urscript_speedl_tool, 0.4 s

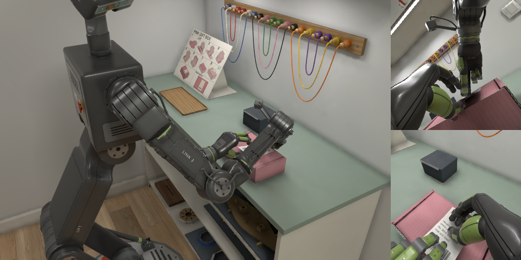R 226 711 1081, -47 84 27, 66 13 74, 8, tips 15 35 124, 23 59 125, 6 56 124, -10 40 66, -21 39 60. L 173 703 1050, 76 49 43, -43 87 -25, 23, tips 15 -26 125, 24 -65 125, 6 -65 125, -10 -41 63, -21 -39 57. Base. Camera 1614, -1 51 86, 100 2 0

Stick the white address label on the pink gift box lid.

speedl(in_tool([0.000, 0.000, 0.000, 0.00, 0.00, 0.00]), a=5) # right
rq_move(212) # right
set_thumb([0.000, 0.000, 0.000]) # right
set_index([0.000, 0.000, 0.000]) # right
set_middle([0.002, 0.008, 0.001]) # right
set_ring([0.000, 0.000, 0.000]) # right
set_little([0.000, 0.000, 0.000]) # right
speedl(in_tool([0.001, -0.002, -0.002, 0.00, 0.00, 0.00]), a=5) # left
rq_move(162) # left
set_thumb([0.000, 0.009, -0.001]) # left
set_index([0.000, -0.007, 0.000]) # left
set_middle([0.003, -0.007, 0.000]) # left
set_ring([0.000, 0.002, 0.004]) # left
set_little([-0.001, 0.001, 0.005]) # left
set_base([0.000, 0.000, 0.000])
